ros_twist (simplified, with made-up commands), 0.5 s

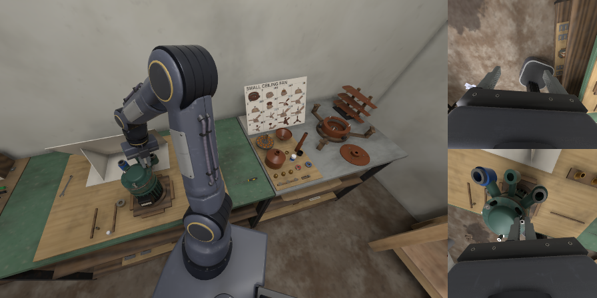R 378 -355 238, 9 14 -99, -63 -76 -17, 10. L 436 400 324, 0 -1 -100, 26 -96 1, 92. Base. Head -76 52. Camera -9 -73 793, 14 -60 -78, -97 -24 0

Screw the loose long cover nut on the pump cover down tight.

right_twist: {linear: {x: 0.001, y: -0.001, z: 0.001}, angular: {x: 0.19, y: 0.29, z: -1.94}}
right_gripper: {position: 0.000}
left_twist: {linear: {x: 0.000, y: 0.000, z: 0.000}, angular: {x: 0.00, y: 0.00, z: 0.00}}
left_gripper: {position: 0.092}
cmd_vel: {linear: {x: 0.000, y: 0.000}, angular: {z: 0.000}}
head: {pan: 0.00, tilt: 0.00}
